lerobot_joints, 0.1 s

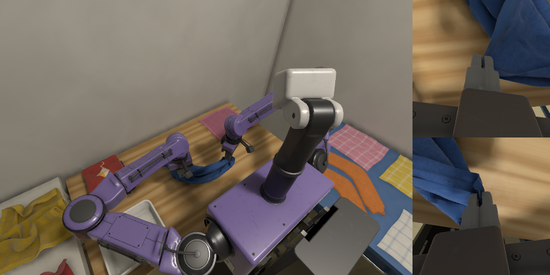R joints 142 42 49 137 -46 -73 74, 343 -128 127, 5 2 -100, 38 -93 -1, 4. L joints 104 43 81 123 -53 -100 91, 401 96 118, 5 -3 -100, -32 -95 1, 2. Torso joints 642. Base. Camera -42 302 865, 54 -42 -73, -60 -80 1
{"right_j1.pos": 142.5, "right_j2.pos": 41.8, "right_j3.pos": 48.6, "right_j4.pos": 136.7, "right_j5.pos": -45.7, "right_j6.pos": -73.2, "right_j7.pos": 74.1, "right_grip.pos": 5, "left_j1.pos": 103.7, "left_j2.pos": 43.2, "left_j3.pos": 81.5, "left_j4.pos": 123.1, "left_j5.pos": -53.1, "left_j6.pos": -100.3, "left_j7.pos": 91.5, "left_grip.pos": 2, "t1.pos": 642.5, "forward.pos": 0.0, "left.pos": 0.0, "turn_left.pos": 0.0}

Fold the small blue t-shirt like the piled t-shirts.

{"right_j1.pos": 144.6, "right_j2.pos": 43.3, "right_j3.pos": 51.8, "right_j4.pos": 134.5, "right_j5.pos": -41.1, "right_j6.pos": -77.4, "right_j7.pos": 68.8, "right_grip.pos": 2, "left_j1.pos": 108.3, "left_j2.pos": 44.9, "left_j3.pos": 83.0, "left_j4.pos": 123.7, "left_j5.pos": -48.3, "left_j6.pos": -102.7, "left_j7.pos": 93.0, "left_grip.pos": 6, "t1.pos": 642.3, "forward.pos": 0.1, "left.pos": 0.0, "turn_left.pos": 0.0}
